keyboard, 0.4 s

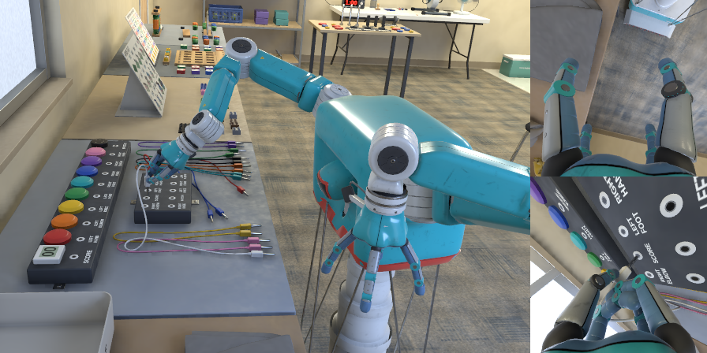R -276 624 1338, -71 70 -6, 24 16 -96, 7, tips 0 -8 126, -12 0 96, 0 13 122, 17 0 76. L 199 481 705, 0 100 0, 31 0 95, 126, tips 0 73 123, 73 0 123, 0 -73 123, -73 0 123. Base. Camera 1506, 3 41 91, 100 -6 0

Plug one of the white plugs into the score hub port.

R> a4 f9 s3 x7
